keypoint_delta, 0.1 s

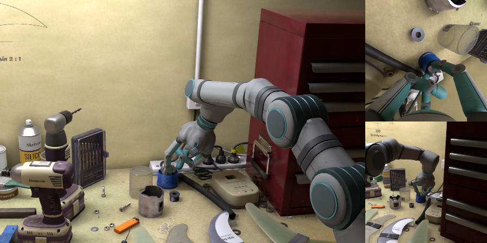R 16 652 1364, -40 90 17, -70 -42 58, 37, tips 0 34 123, 22 13 180, -22 12 180. Camera 1618, 1 34 94, 100 -4 0

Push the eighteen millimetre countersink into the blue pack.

R498490500500499504505503498t500500500i499500500m500500500
